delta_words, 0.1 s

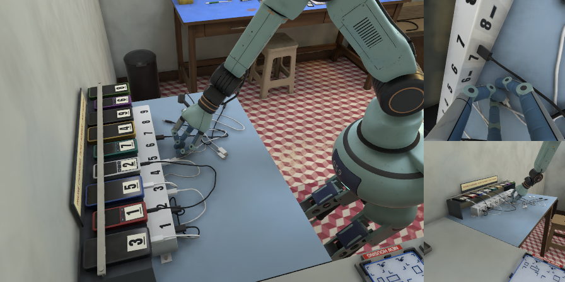R -108 650 713, -59 77 -25, 76 63 13, 10, tips 0 12 125, 9 5 147, -14 8 147. Base. Camera 672, 0 66 75, 100 0 0

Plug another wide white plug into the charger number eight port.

R right 2 down 1 away 2 tipaway 0 open 1t500500498i500500500m501504499 B500500500
